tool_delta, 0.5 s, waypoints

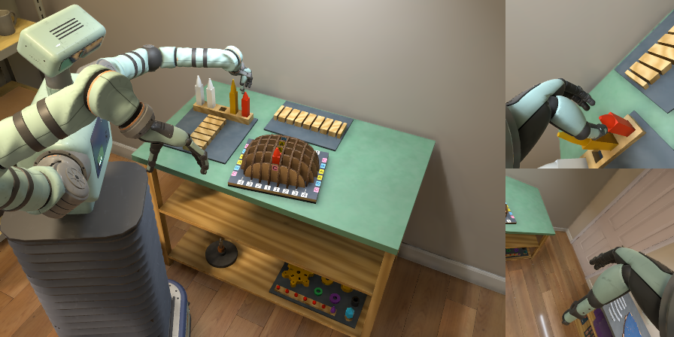R -145 589 663, 0 100 0, 100 0 6, 81, tips 13 -10 103, 18 89 104, 3 90 105. L -31 1020 1621, 0 100 0, -42 0 -91, 37, tips 13 -14 105, 18 -64 106, 3 -64 105. Base. Camera 1190, 0 67 74, 100 0 0

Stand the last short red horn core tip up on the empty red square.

R500500500 L500501548500500500500t500500500i500499500m500499500 B500500500
